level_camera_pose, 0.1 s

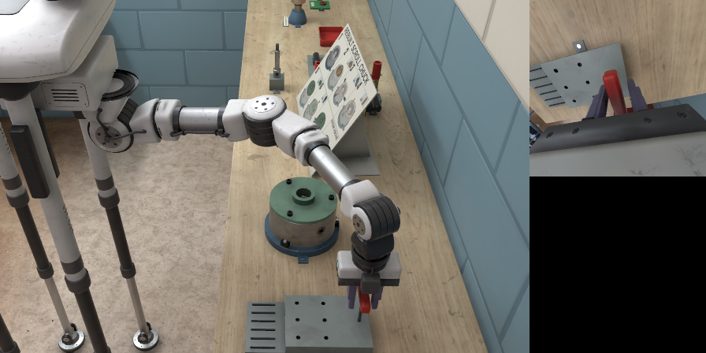R 192 864 680, 1 100 0, 100 -1 -2, 34. Base. Camera 957, 0 63 78, 100 0 0
R548716420501600500600499498034 B500500500

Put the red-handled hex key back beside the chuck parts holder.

R547704420501600500600499498034
